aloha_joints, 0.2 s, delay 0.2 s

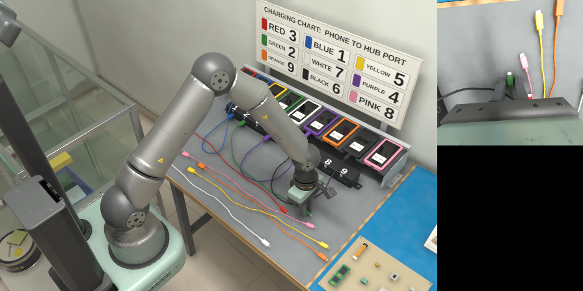R joints 6 43 -24 110 23 29 45, 482 -227 835, 0 -9 -100, -100 -2 0, 20. Torso joints 535. Base. Camera -172 -628 1879, 45 54 -71, 72 -69 -7
[0.109, 0.748, -0.414, 1.918, 0.404, 0.510, 0.783, 0.18, 0.535, 0.000, 0.000, 0.000]

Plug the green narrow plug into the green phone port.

[0.110, 0.747, -0.414, 1.919, 0.404, 0.510, 0.781, 0.00, 0.535, 0.000, 0.000, 0.000]
